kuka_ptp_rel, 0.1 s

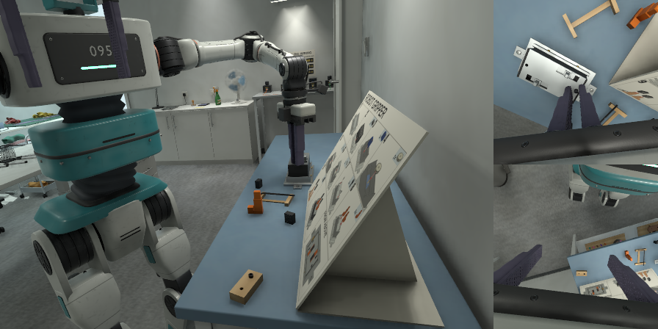R joints 127 36 -84 115 -51 100 -95, 300 -115 363, 0 0 -100, 0 100 0, 128. L joints 103 76 -117 112 88 -76 -83, 388 388 72, -1 0 -100, 88 -47 0, 14. Torso joints 390. Base. Camera 811 -336 351, -62 72 -32, 78 62 -10

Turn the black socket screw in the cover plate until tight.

L: PTP_REL {A1 -0.77, A2 0.19, A3 0.97, A4 -0.22, A5 0.16, A6 -0.29, A7 12.30}
